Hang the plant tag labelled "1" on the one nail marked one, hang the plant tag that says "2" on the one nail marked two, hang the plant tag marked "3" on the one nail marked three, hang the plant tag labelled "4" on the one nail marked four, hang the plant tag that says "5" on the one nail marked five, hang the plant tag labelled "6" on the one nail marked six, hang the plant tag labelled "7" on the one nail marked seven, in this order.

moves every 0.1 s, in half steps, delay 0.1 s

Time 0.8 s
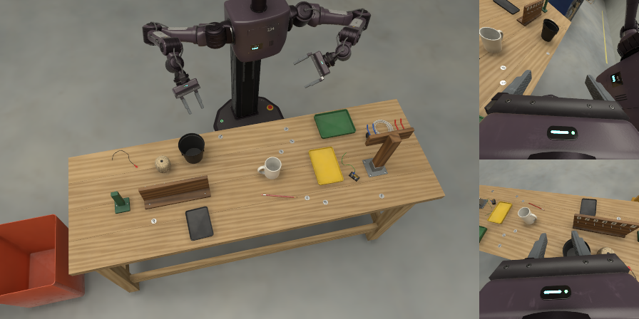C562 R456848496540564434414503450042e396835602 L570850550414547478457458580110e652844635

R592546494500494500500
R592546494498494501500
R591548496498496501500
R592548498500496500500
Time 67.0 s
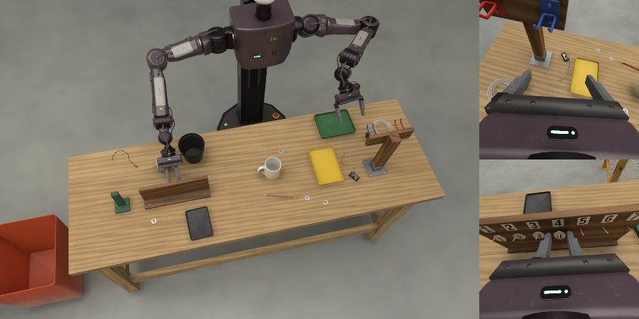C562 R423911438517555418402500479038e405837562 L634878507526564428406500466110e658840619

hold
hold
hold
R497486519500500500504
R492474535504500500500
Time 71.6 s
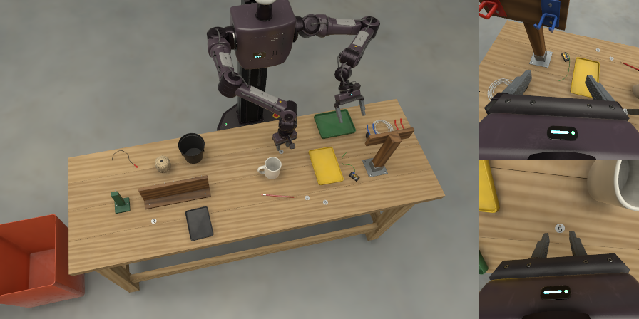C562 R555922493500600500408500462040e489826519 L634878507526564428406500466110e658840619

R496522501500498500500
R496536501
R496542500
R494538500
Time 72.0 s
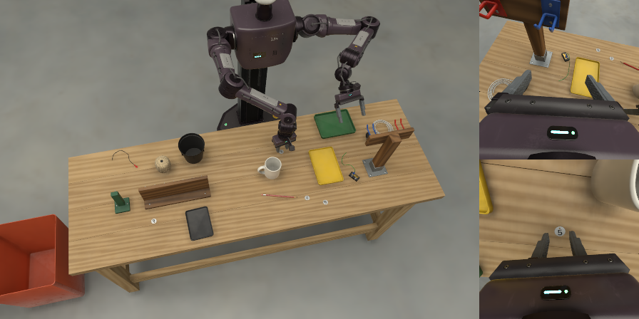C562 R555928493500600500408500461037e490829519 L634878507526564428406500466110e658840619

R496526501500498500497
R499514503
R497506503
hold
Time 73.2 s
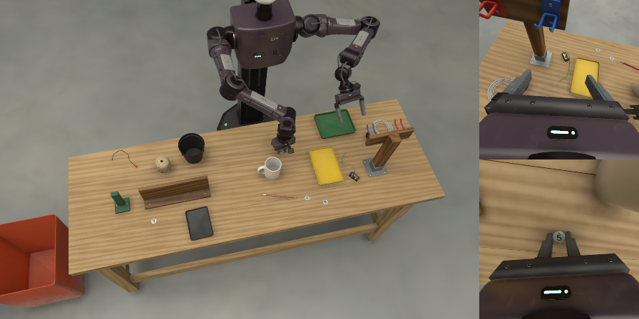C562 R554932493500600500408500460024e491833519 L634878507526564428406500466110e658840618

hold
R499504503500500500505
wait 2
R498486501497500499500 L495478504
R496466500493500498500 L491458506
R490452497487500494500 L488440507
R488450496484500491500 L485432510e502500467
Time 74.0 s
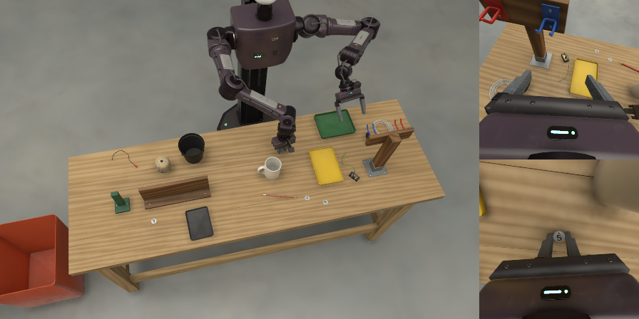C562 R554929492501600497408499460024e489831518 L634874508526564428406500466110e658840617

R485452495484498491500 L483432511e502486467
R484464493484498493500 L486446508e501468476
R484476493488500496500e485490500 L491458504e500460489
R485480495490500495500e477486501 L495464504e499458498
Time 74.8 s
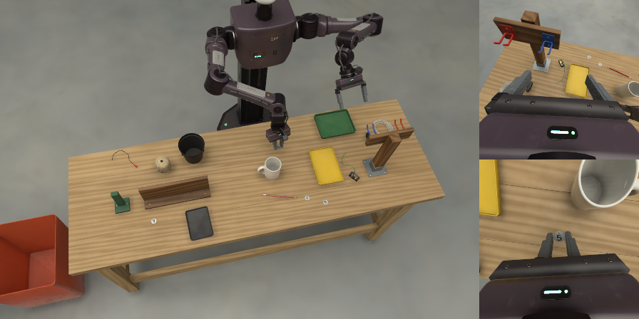C562 R549916490510597478408500460024e474821518 L630854510526564428406500466110e658828612

R476474492487498494500 L490452506e493450503
R471474492487498494500 L490450508e491454504
R470472490484500493500 L488448509e489452504
R465466488481500490500 L488444509e485448506
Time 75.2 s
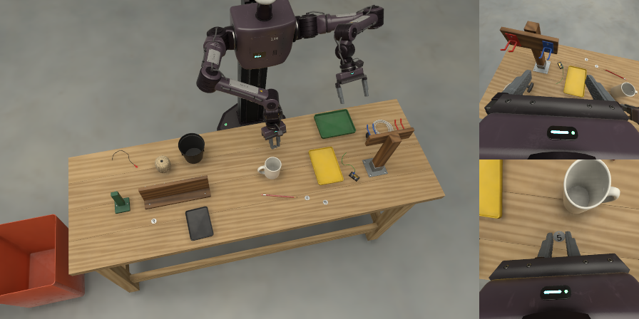C562 R544910488514594469409500459024e466818519 L629844511526564428406500466110e657818613

R455452483476500488500 L488438507e483446507
R446444483471498486500 L488444507e484456504
R443442482469498486500 L490460506e488470503
R446446483471498486500 L493478505e494482500
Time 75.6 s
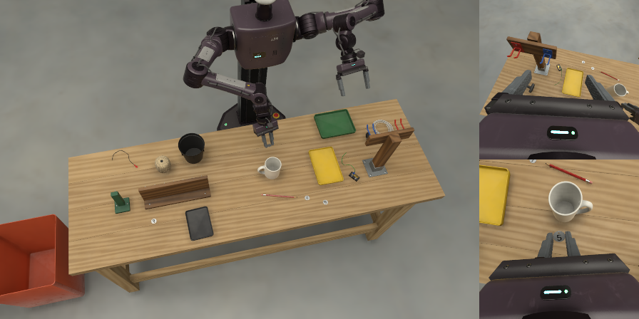C562 R535901484522585453409500458024e450815523 L627832512526564428406500466110e654807615

R450448483471498488500
R455454485476500488500
R463462489479500491500
R471470492484500493500
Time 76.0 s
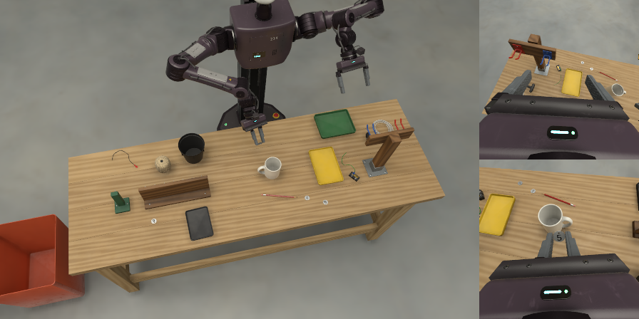C562 R524889480530571436409500458024e432815532 L626829513526564428406500466110e653805615

R481478495490500495500
R488488498
hold
R501498502499500498500
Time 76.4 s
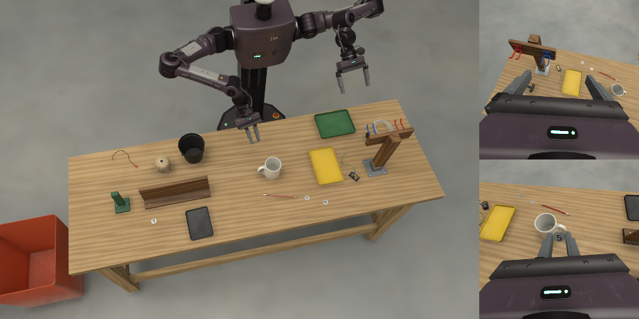C562 R519885479532565431410500457024e424817538 L626829513526564428406500466110e653805615

R501498502
hold
hold
hold
hold
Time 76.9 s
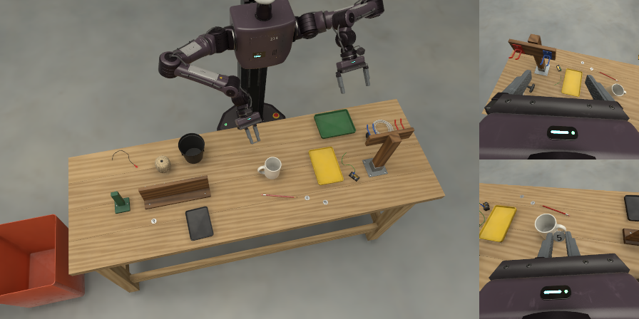C562 R519885479533564431410500457024e424818538 L626829513526564428406500466110e653805615

R496500501
hold
hold
hold
B503497497
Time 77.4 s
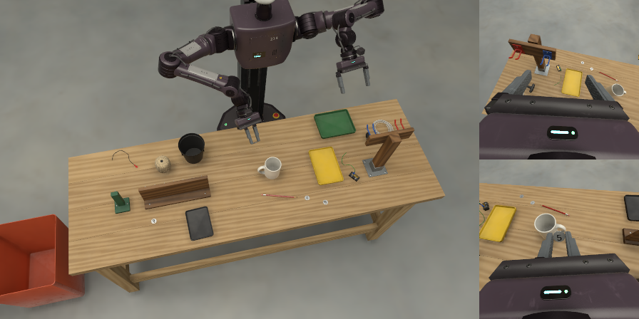C562 R519885479533564431410500457024e424818538 L626829513526564428406500466110e653805615

B510489489
B519479479
B528470470
B535462463
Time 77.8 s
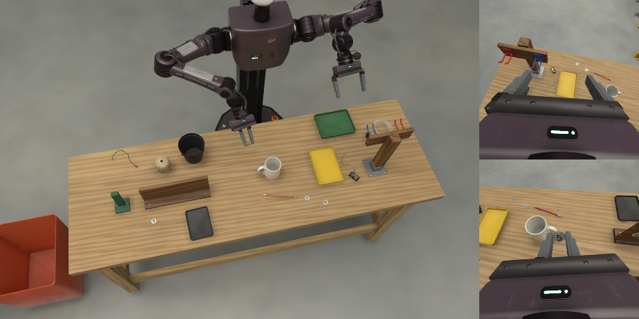C562 R509884473529564429408499462024e417818536 L617829503523564427405499470110e649805606

B539456458
L497498503 B540455457
B538457458
B534461462
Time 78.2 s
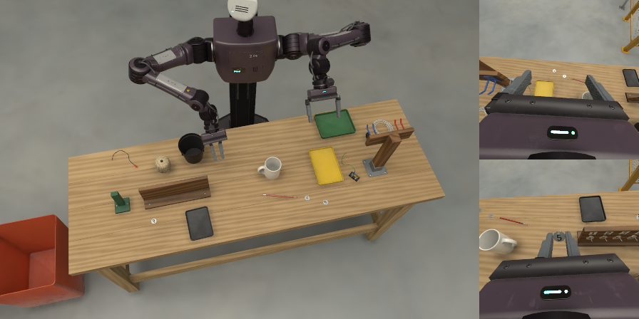C562 R468885453519564426403501475024e386818530 L580830466513565425401501484110e626805563

B529467468
B522476476
B512486485
hold
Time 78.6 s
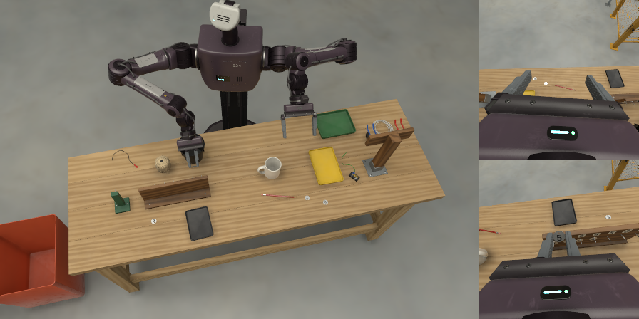C562 R447885446514564425402501482024e373818529 L559829451507564424400501491110e614805546

hold
hold
hold
hold
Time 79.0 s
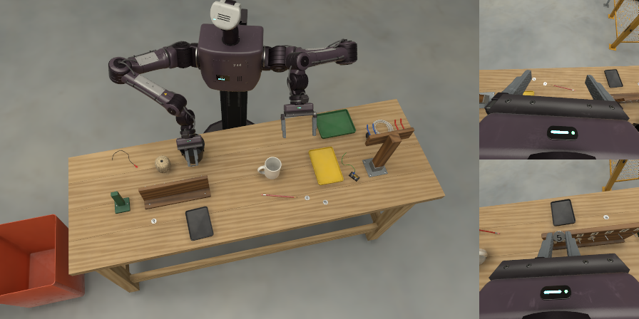C562 R448884448513564424402500483024e371818529 L561829453507564423400500491110e613806544

hold
hold
hold
hold
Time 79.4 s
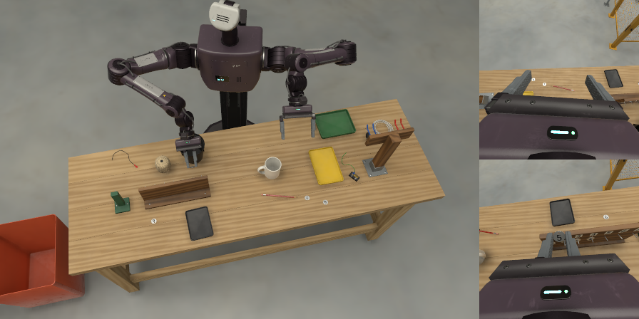C562 R447885446514564425402500483024e371818529 L559829451507564424400500491110e612805543

hold
R482508503
R461518505
R437528510500498500500
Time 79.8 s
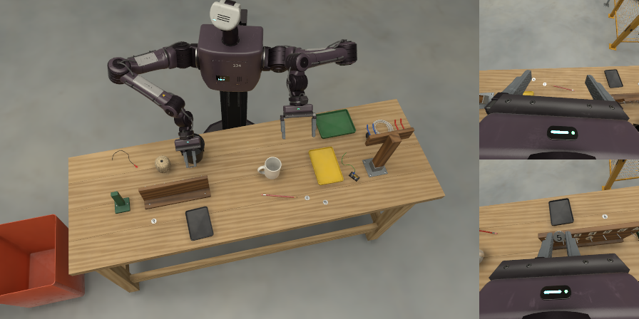C562 R445886447513564425401500483024e370819530 L560830451507564424400500491110e612805544

R419536513
R409540514499496498500
R408540513
R410540512497498499500
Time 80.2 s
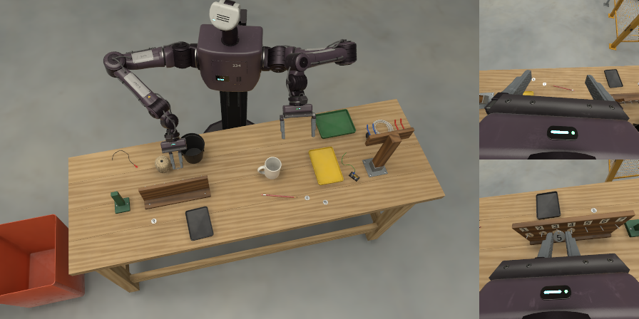C562 R427894449515564425402501481024e361828547 L559829452507564424400500492110e612805544

R419540506494498500500
R440540489487498499500
R464538473484498498500
R485528467486500497500
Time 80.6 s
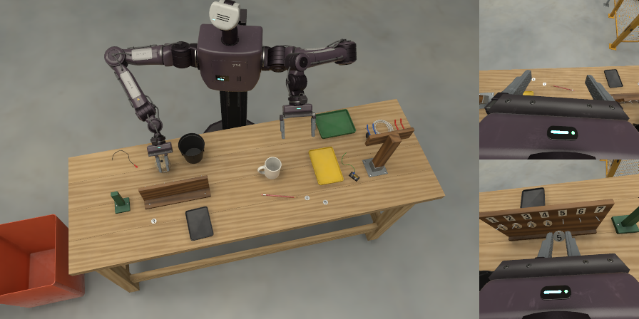C562 R411903448517559421402500479024e358835562 L559829452507564424400500491110e612805544

R501520470491500499500
R508514476496500500500e506502467
R507510484e505504474
R504504494
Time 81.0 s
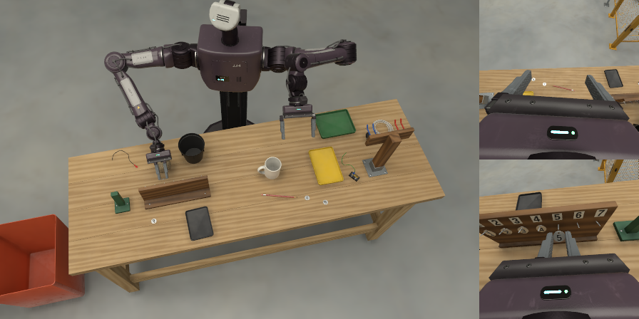C562 R411908442518555418402500479024e359835556 L560830451507564424400500491110e612805543

hold
R501498502
hold
hold
R502498499
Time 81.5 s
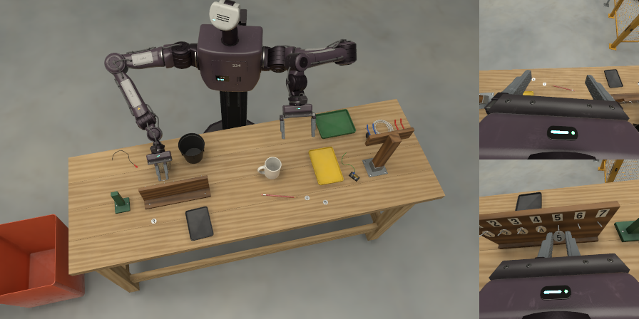C562 R411909441518554418402500479024e359836554 L559829452507564424400500491110e612805544

R501500497
R500502496
R502502495
R502502495
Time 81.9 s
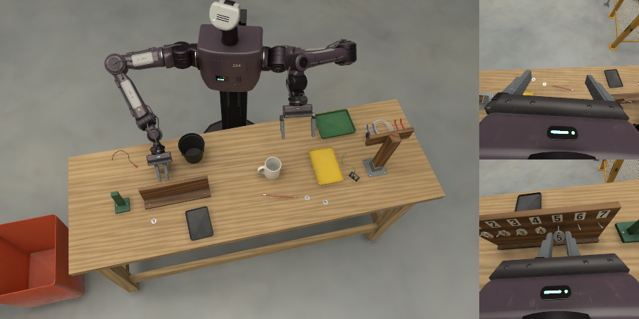C562 R412909440518554418402500479024e360836553 L559829451507564424400500491110e612805544

R502502495
R502502495
R502500495
R501500497
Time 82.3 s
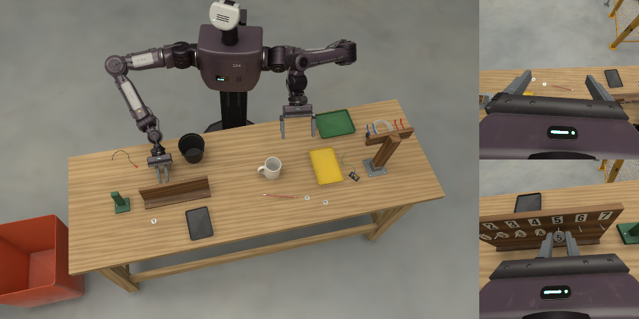C562 R412910438518554418402500479024e360836551 L559829451507564424400500491110e612805544

hold
hold
hold
R501500497
R503502492
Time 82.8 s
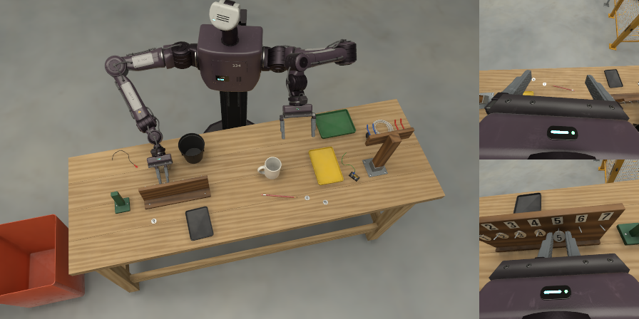C562 R412910438518554418402500479024e360836550 L559829452507564424400500491110e612805544

R503504490
R503502492500500500514
R503500497500500500512
hold
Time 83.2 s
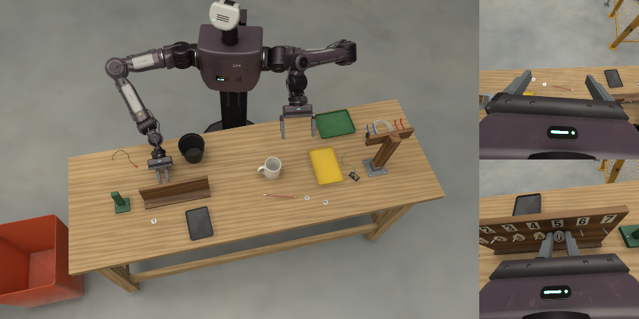C562 R413911435518554418402500479024e361836548 L560829451507564424400500491110e612805544

hold
hold
hold
hold
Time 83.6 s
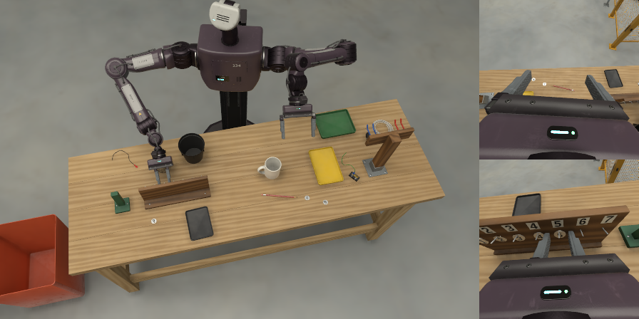C562 R413911435518555418402500479036e361836547 L559829452507564424400500491110e612805544

hold
R496490517 L505518496500500500496
R493478531501502502500 L511540489
R487466544508510503500 L519568484504500500500
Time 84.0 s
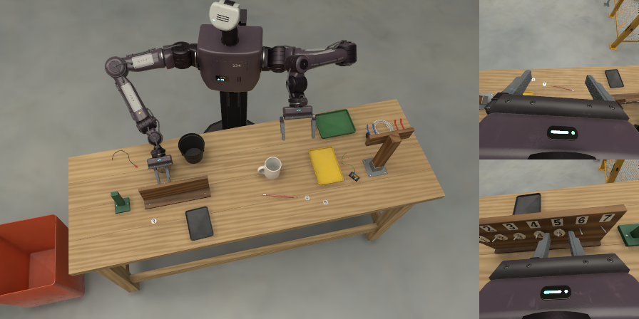C562 R412910438517555418402500480036e361836549 L560832450507564424400500491110e613806543

R483454550516518502500 L526586479512500502500
R477438546516526502500 L529598476520500503500
R472426537512528502500 L527602476527500502496e496506478
R470420527506530500500 L525604477531500503500e489492472
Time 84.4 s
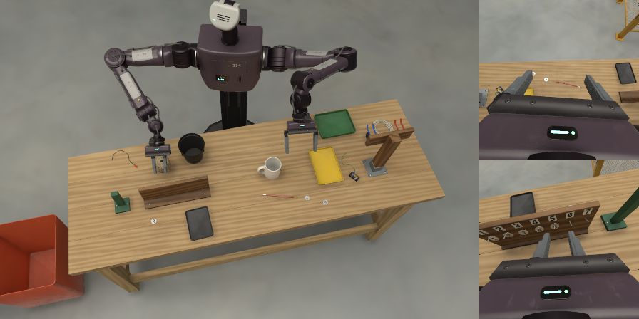C562 R408898447504562422400500494036e359835559 L566852445506573432400500491102e615813541

R468420523502530499500 L525602477531500503496
R473430519503524501500 L526602479531500503500
R480444514503520501500 L526600479531500503496
R487458510500514500500 L526598479531500503500
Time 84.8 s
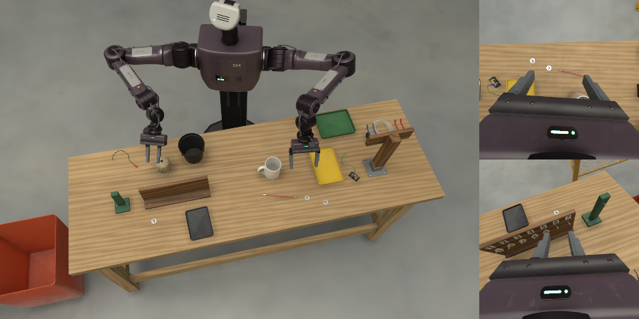C562 R402883452490564424401500513036e358833562 L571875440505587452400500491094e612812534

R490472506500510500500 L526600479531500503496
R493486505 L526600479531500503500e464520430
L524596480529500503496e461534427
L525596482529500503500
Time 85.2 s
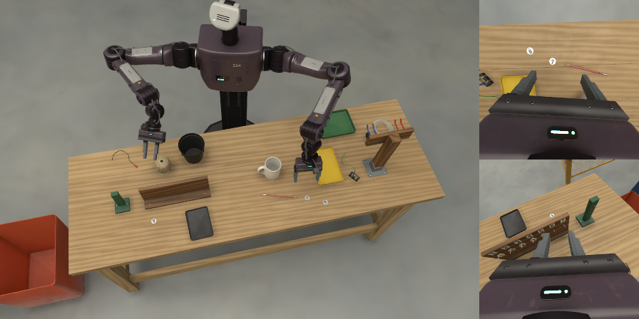C562 R400878453485564425402500519036e359831560 L577898434503597475400500491086e605814521

L525592482529500503496
L519578484524500501500
L516562487518498502496
L512540491512498502500
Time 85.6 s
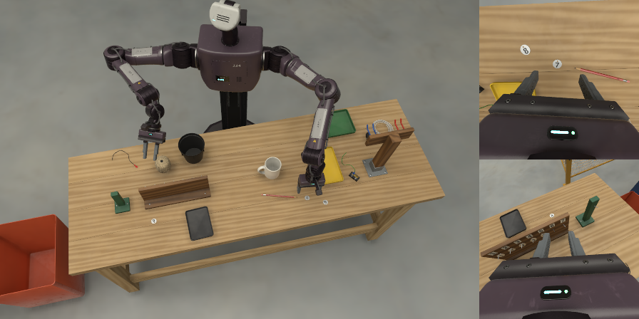C562 R400878453485564425402500519036e359831560 L581917430501600495400500491078e593822505

L509524496506500500496
L504510500
L501502502500500500496
hold
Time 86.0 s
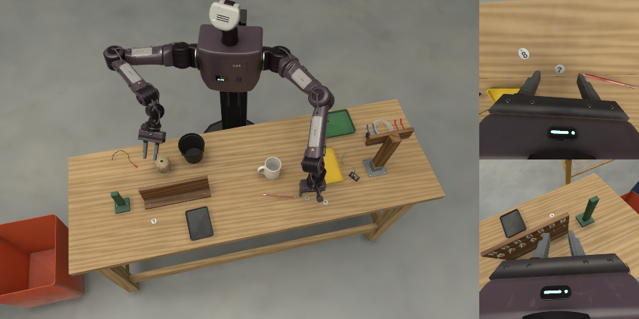C562 R400878453485564425402500519036e359831561 L583922429500600500400500491070e587826499

L501498502500500500496
hold
L500498504500500500496
hold
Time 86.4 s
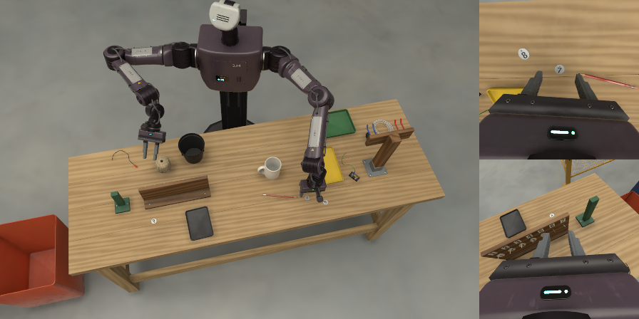C562 R400878453485564425402500519036e359831560 L583922428500600500400500491062e586826499

L501498502500500500496
hold
L501500504500500500496
L500504504
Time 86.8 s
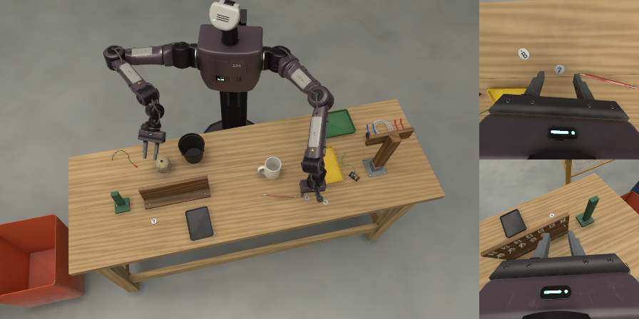C562 R400878453485564425402500519036e359831560 L583922428500600500400500491054e586826499

L500520506498500501496
L501534508
L503540507500500500496e495534493
L502540506e494538490
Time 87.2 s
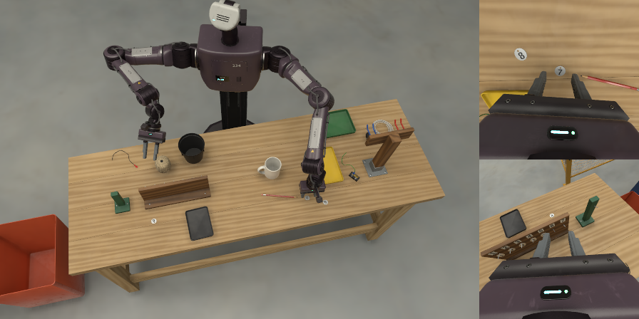C562 R400878453485564425402500519036e359831560 L583927429500600500400500491046e587828499

L500530504500500500496e491528493
L499518503
L499506503499500498496
hold
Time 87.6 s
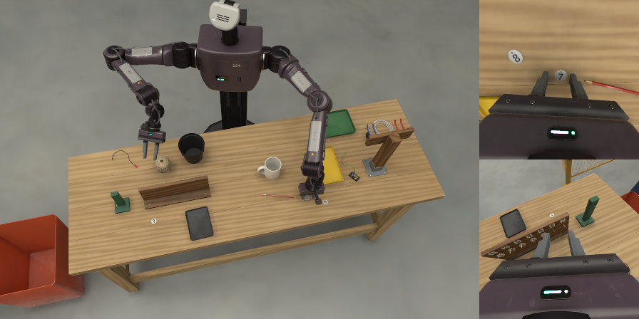C562 R400878453485564425402500519036e359831560 L583932430500600500400500491038e587833499

L503508501500500500496
hold
L503506501498500501496
hold
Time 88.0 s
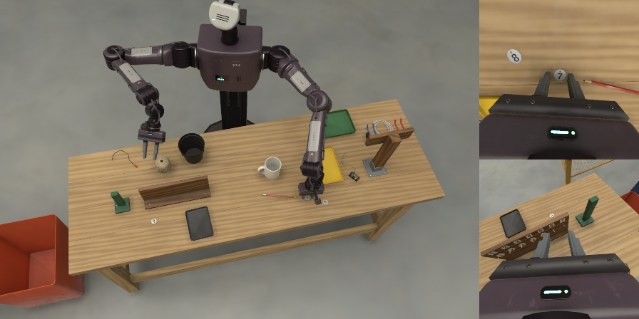C562 R399878453485564425402500519036e359831560 L583932430500600500400500491030e586833498

L503506503500500500496
hold
L501506502500500500496
hold
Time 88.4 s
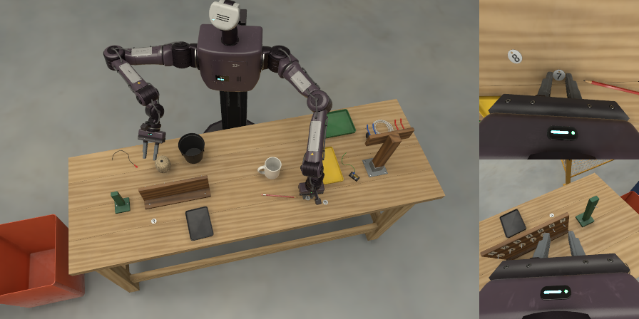C562 R399878453485564425402500519036e359831560 L583932430500600500400500491024e587833499

L501506502500500500496
hold
hold
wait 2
L501486502496500500500
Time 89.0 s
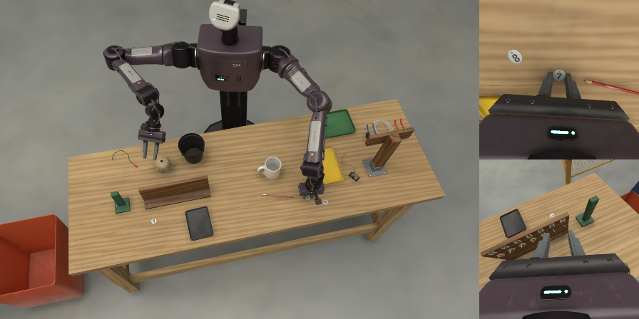C562 R399878453485564425402500519036e359831560 L583932430500600500400500491024e586833498

L501464502491500499500
L497442503482500498500
L494430507473500498500
L487426511469500497500
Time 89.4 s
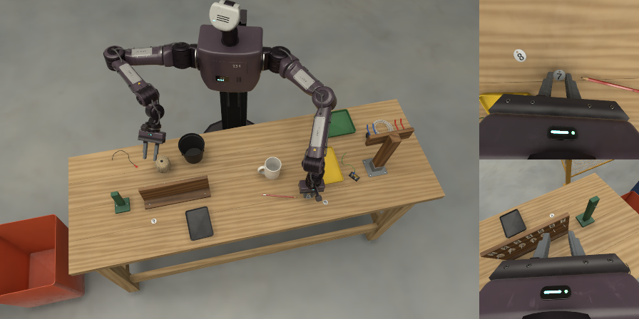C562 R400878452485564425402500519036e359831560 L583926429501600493400500491024e593829504

L481430516467500498500
L476432520467500498500
L473434524467500498500
L471434524467500498500
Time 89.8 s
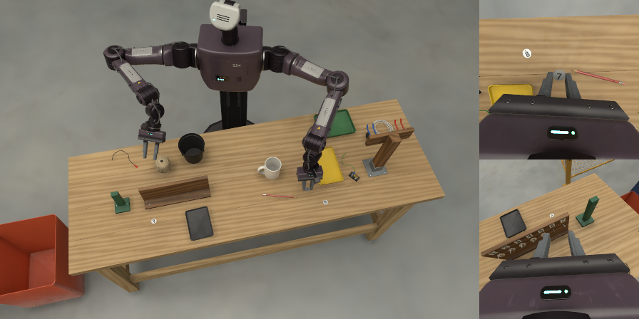C562 R400878453485564425402500519036e359831560 L579910432503595468400500491024e607825520

L474434526469502497500
L474434526469502497500
L474434526466500496500
L473436524467500498500
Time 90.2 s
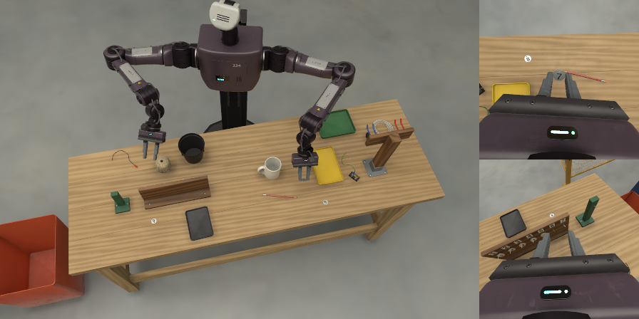C562 R400878453485564425402500519036e359831560 L573896438505584446400500492024e615827534

L477440522471500498500
L482450520475500497500
L485460517480500497500
L487470511487500499500
